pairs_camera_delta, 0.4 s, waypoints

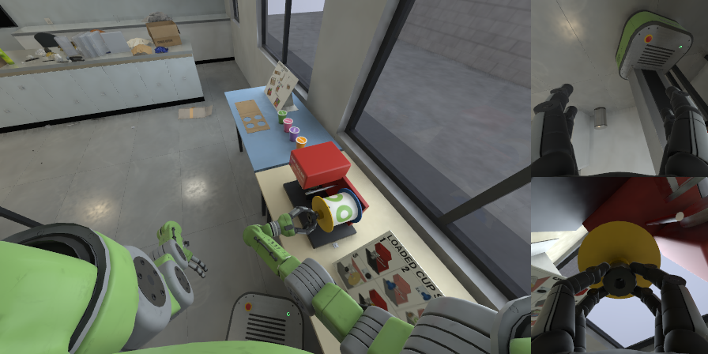R 196 172 758, 95 -24 20, -25 -97 2, 26, tips 19 -20 145, 18 21 145, -18 20 145, -18 -20 145. L -367 474 856, 22 92 31, 98 -21 -6, 126, tips 18 74 147, 18 -74 147, -18 -74 147, -18 74 147. Base. Camera 1651, 0 -62 -78

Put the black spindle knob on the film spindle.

R: position x=+6 y=-2 z=+1 rotation rx=+0.1 ry=+0.0 rz=-0.1 grip=-15 thumb thumb_x=-1 thumb_y=+32 thumb_z=-18 index index_x=+3 index_y=-46 index_z=-29 middle middle_x=+3 middle_y=-45 middle_z=-28 ring ring_x=+3 ring_y=+45 ring_z=-29 | L: position x=+0 y=+0 z=+0 rotation rx=+0.0 ry=+0.0 rz=+0.0 | base forward=+0 left=+0 turn_left=+0.0
